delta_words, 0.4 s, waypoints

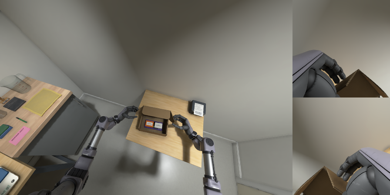R 205 698 210, -96 0 28, 28 0 96, 42, tips 15 19 124, 23 75 125, 5 76 125, -13 75 121, -34 76 110. L -75 698 268, 99 0 -12, -12 0 -99, 41, tips 15 -19 124, 23 -75 125, 5 -75 125, -13 -75 122, -34 -76 110. Base. Head 12 60. Camera 875, 0 87 50, 100 0 0

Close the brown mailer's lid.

R right 38 up 8 away 30 ccw 6 open 7t500496500i500505501m500503500r500504500l500503500 L left 23 up 7 away 42 cw 6 open 8t501505500i500496500m500496500r500496500l499496500
